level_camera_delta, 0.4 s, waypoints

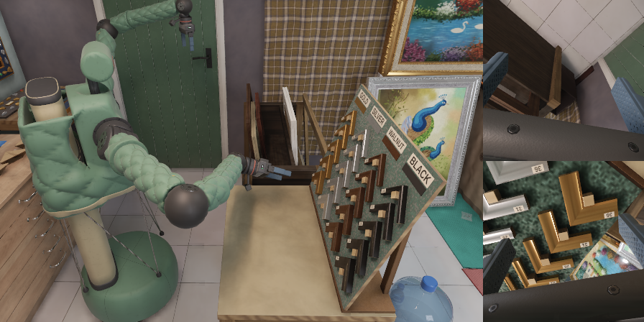R 167 794 1135, 95 30 -1, -20 67 71, 110. L -303 448 1905, 0 100 0, -47 0 88, 110. Base. Camera 1689, 0 54 84, 100 1 0

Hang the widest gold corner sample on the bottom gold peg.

R489494501500500500500 L501500500 B500500500
